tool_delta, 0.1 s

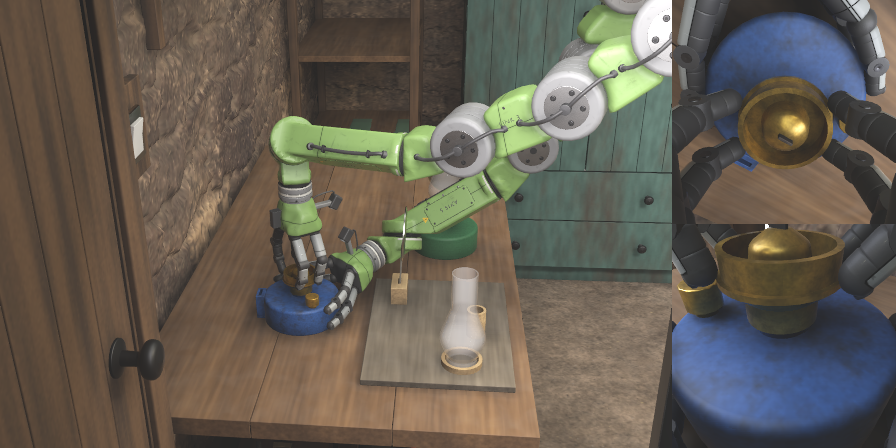R -79 796 1350, -75 21 -62, -63 0 77, 126, tips 18 -76 145, 18 74 146, -18 73 147, -18 -74 146. L -87 732 1344, 0 100 1, 48 1 -88, 54, tips 19 35 146, 18 -35 146, -18 -35 146, -18 35 146. Base. Camera 825, -1 43 90, 100 3 0

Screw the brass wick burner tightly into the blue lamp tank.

R499500499500500500493t499518505i501458507m501464506r501548506 L500501500500500440499t500500500i500500500m500500500r500500500 B500500500
